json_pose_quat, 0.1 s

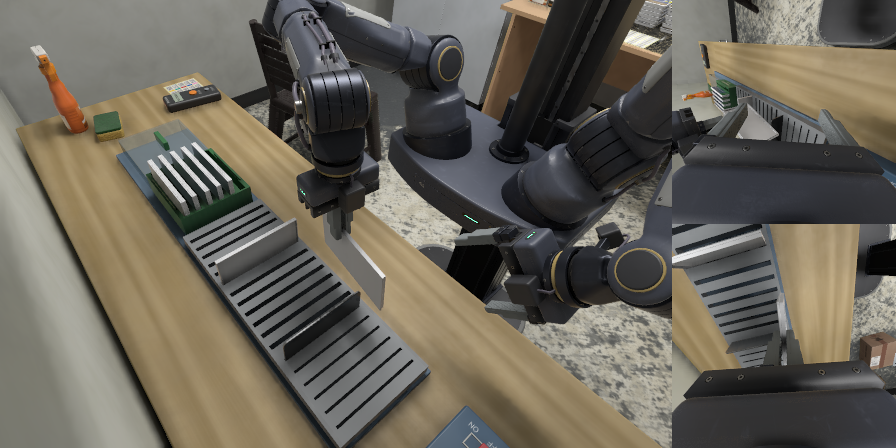R 490 -2 981, -3 4 -100, -99 15 4, 7. L 387 193 978, -1 -70 -71, 0 71 -70, 103. Base. Camera 777 316 1449, -45 -52 -73, -77 64 2
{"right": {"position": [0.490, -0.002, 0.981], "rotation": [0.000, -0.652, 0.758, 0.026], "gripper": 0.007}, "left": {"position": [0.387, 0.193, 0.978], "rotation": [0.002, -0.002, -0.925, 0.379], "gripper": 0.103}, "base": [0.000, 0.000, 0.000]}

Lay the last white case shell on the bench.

{"right": {"position": [0.465, 0.021, 0.979], "rotation": [0.000, -0.501, 0.863, 0.064], "gripper": 0.000}, "left": {"rotation": [0.002, -0.003, -0.925, 0.379]}}
